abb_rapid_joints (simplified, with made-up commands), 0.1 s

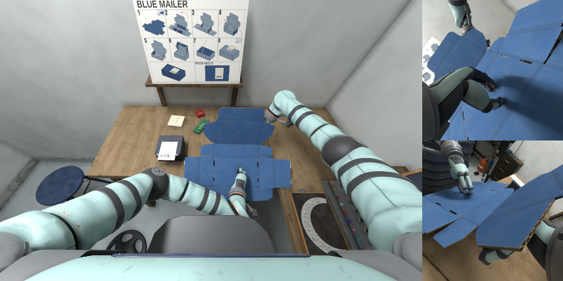R joints 54 33 -44 47 123 -104 -48, 506 -221 90, -16 -14 -98, -12 99 -12, 29, tips 13 11 91, 13 68 92, 5 37 63. L joints 50 -3 -105 77 13 -104 138, 347 -126 12, 51 -1 -86, -82 28 -50, 24, tips 13 -24 102, 18 -58 104, 4 -62 104. Torso joints 359. Base. Head 0 52. Camera 79 -1 661, 59 0 -80, 0 -100 0
T_ROB_R: MoveAbsJ [54.4,32.9,-43.8,46.5,122.8,-104.3,-47.9], v10, fine, tool0;
T_ROB_R: g_MoveTo 29.0;
T_ROB_R: Set_thumb [13.2,10.6,90.7];
T_ROB_R: Set_index [13.0,67.9,91.9];
T_ROB_R: Set_middle [5.4,36.5,62.8];
T_ROB_L: MoveAbsJ [50.0,-3.3,-105.1,76.5,12.7,-103.6,137.7], v10, fine, tool0;
T_ROB_L: g_MoveTo 23.5;
T_ROB_L: Set_thumb [13.5,-24.0,102.3];
T_ROB_L: Set_index [17.7,-58.5,103.6];
T_ROB_L: Set_middle [3.5,-61.8,103.8];
Set_torso [359.1];
Set_base [0.0,0.0,0.0];
Set_head [0.0,51.9];

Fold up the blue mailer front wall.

T_ROB_R: MoveAbsJ [52.8,32.9,-43.7,47.7,121.2,-102.4,-48.6], v80, fine, tool0;
T_ROB_R: g_MoveTo 29.7;
T_ROB_R: Set_thumb [13.2,10.4,90.6];
T_ROB_R: Set_index [13.0,67.7,91.8];
T_ROB_R: Set_middle [5.4,36.6,62.8];
T_ROB_L: MoveAbsJ [50.2,-3.6,-105.5,74.8,12.8,-102.2,137.7], v80, fine, tool0;
T_ROB_L: g_MoveTo 37.7;
T_ROB_L: Set_thumb [12.5,-14.5,104.0];
T_ROB_L: Set_index [17.7,-64.8,104.7];
T_ROB_L: Set_middle [3.5,-65.2,105.0];
